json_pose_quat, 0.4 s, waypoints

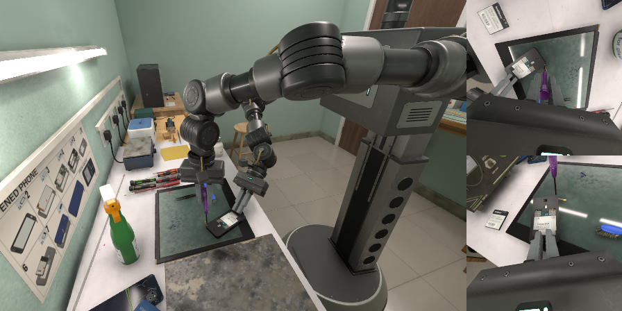R 537 125 30, 57 54 -62, 68 -73 0, 8. L 641 170 121, 0 0 -100, 97 -24 0, 15. Camera 636 651 521, -14 -87 -48, -99 16 0
{"right": {"position": [0.537, 0.125, 0.030], "rotation": [0.160, -0.838, -0.332, -0.402], "gripper": 0.008}, "left": {"position": [0.641, 0.170, 0.121], "rotation": [0.001, 0.786, 0.618, 0.000], "gripper": 0.015}}

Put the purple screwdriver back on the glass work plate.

{"right": {"position": [0.537, 0.125, 0.026], "rotation": [0.159, -0.839, -0.333, -0.399], "gripper": 0.009}, "left": {"position": [0.638, 0.168, 0.122], "rotation": [0.000, 0.452, 0.892, 0.001], "gripper": 0.000}}
